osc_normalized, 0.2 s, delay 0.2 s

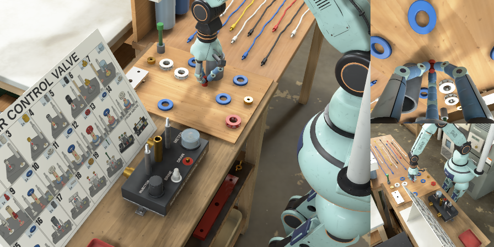R 443 -86 43, 0 1 -100, 91 42 0, 11, tips 0 -14 147, 11 6 147, -12 7 147. Base. Camera -49 1047 1067, 31 -63 -71, -89 -45 1

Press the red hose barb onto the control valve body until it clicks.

[0.000, 0.000, 0.052, 0.000, 0.000, 0.000, 1.00, 0.000, 0.007, -0.015, -0.042, -0.022, -0.027, 0.032, -0.026, -0.032, 0.000, 0.000, 0.000]
